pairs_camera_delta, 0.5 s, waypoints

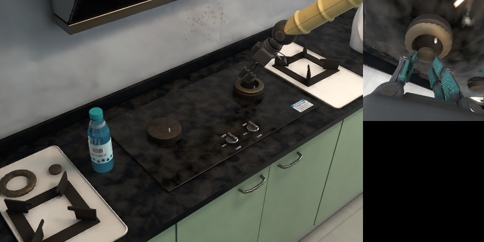R 253 -183 1767, -45 53 72, -45 56 -70, 40. Base. Camera 1040, 0 -78 -62

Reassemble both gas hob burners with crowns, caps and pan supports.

position x=+0 y=+13 z=+11 grip=-13 | base forward=+0 left=+0 turn_left=+0.0
